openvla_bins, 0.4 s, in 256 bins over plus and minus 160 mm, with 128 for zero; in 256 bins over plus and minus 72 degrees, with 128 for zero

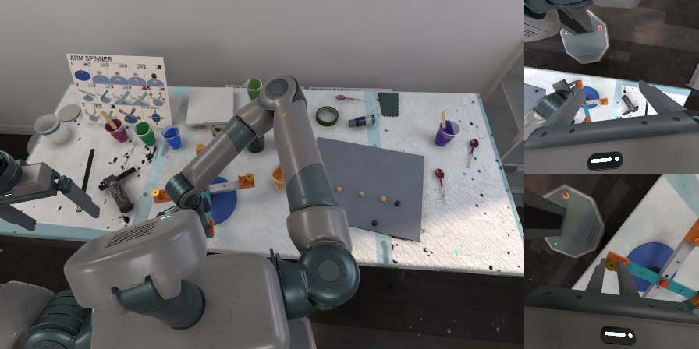R -183 172 1042, 6 51 86, -42 -76 49, 27. L -430 92 696, 7 51 86, -98 19 -3, 128. Base. Camera 1098, -7 -51 -86

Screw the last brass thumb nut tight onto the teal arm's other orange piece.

127 128 128 131 153 170 0 128 128 128 128 128 128 255 128 128 128
